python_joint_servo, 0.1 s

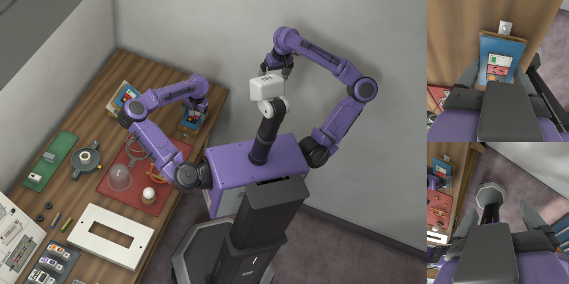R joints 151 46 69 104 3 -132 104, 382 -183 327, 0 0 -100, 0 -100 0, 94. L joints 110 33 68 106 -49 -91 56, 466 91 41, 0 0 -100, -62 -79 0, 77. Torso joints 649. Base. Camera -673 545 1632, 51 -26 -82, -29 -95 12
right.servo_j([2.629, 0.806, 1.203, 1.820, 0.055, -2.298, 1.817])
right.gripper.move(0.094)
left.servo_j([1.927, 0.576, 1.188, 1.843, -0.858, -1.580, 0.983])
left.gripper.move(0.077)
torso.move(0.649)
base.move(0.000, 0.000, 0.000)

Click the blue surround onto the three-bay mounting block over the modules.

right.servo_j([2.627, 0.805, 1.203, 1.818, 0.055, -2.298, 1.816])
left.servo_j([1.920, 0.574, 1.186, 1.841, -0.872, -1.569, 0.979])
left.gripper.move(0.067)
